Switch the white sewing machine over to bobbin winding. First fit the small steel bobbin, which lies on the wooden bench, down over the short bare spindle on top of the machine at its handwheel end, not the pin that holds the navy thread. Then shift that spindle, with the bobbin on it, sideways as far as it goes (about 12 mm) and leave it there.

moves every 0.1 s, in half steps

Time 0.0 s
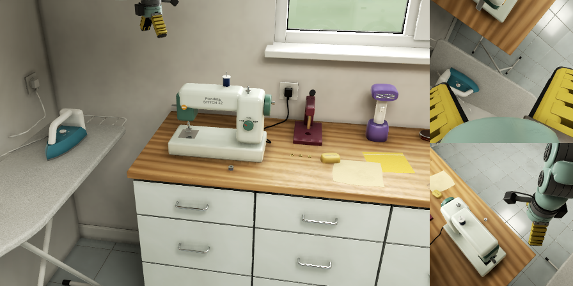C526 R451587645500600501556500417087e470534609

R500500500500500500460
R508510496500496500460
R523524491501492498460e491528474
R544548482503484499500
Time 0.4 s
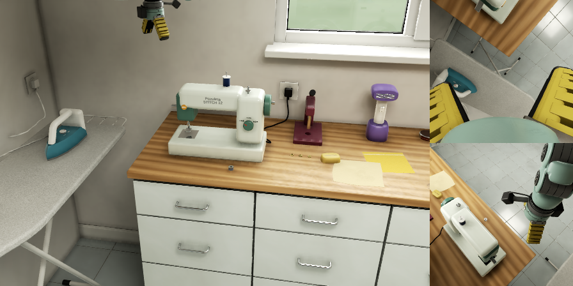C526 R453590644501600501559500419082e469536607

R564566473504478498460
R577578468503472495460
R580580468505470496463
R579580469505470496500e521562451
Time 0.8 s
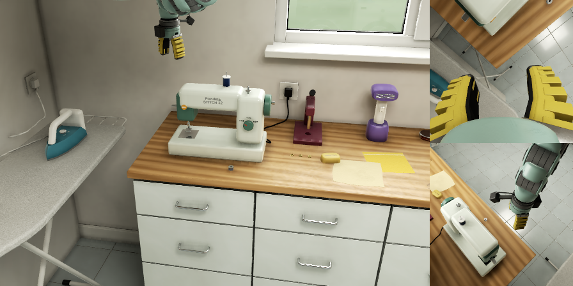C526 R469605638502600504573501432052e470547596

R577580468505472496500
R575578471508470496500
R576578470507472497500
R577578468505470496500
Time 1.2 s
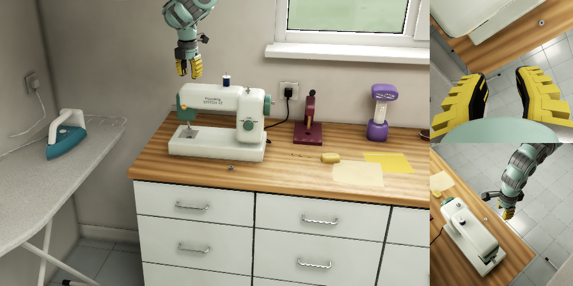C526 R484621631503600508585502448036e477559588

R576576470505470496500
R576578470505470496500
R576578470507472497500
R577578468507472497500
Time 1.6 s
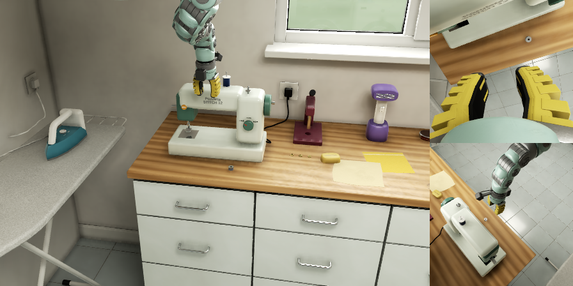C526 R500637625503599512594501466036e487569582

R576578470507470497500
R574572473505476496500
R567568473504482498500
R556554478
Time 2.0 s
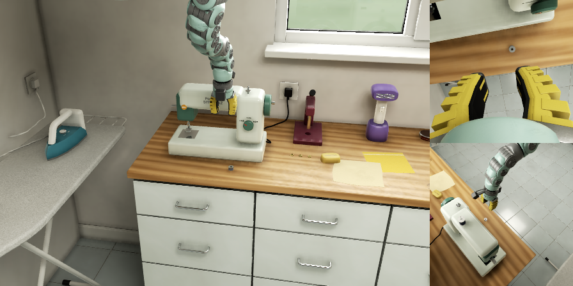C526 R514652619503599515598500481036e499577579

R542542480
R526524491
R511510498
R503502499500498500500
